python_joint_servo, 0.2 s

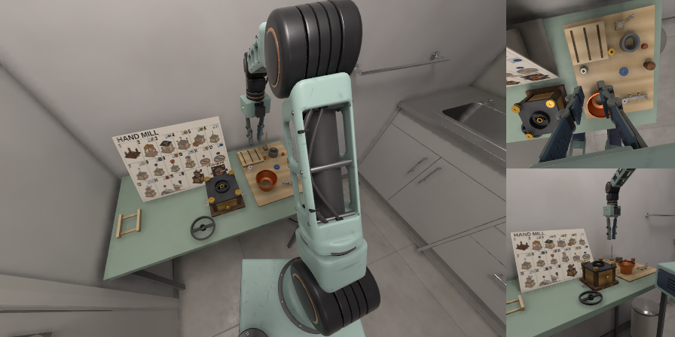R joints -20 32 -10 84 6 65 -15, 562 127 218, -1 0 -100, 41 -91 0, 28. Torso joints 378. Base. Camera -3 135 690, 64 0 -77, 0 -100 0
arm.servo_j([-0.350, 0.560, -0.170, 1.468, 0.103, 1.127, -0.264])
arm.gripper.move(0.028)
torso.move(0.378)
base.move(0.000, 0.000, 0.000)

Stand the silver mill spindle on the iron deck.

arm.servo_j([-0.277, 0.684, -0.162, 1.278, 0.112, 1.185, -0.334])
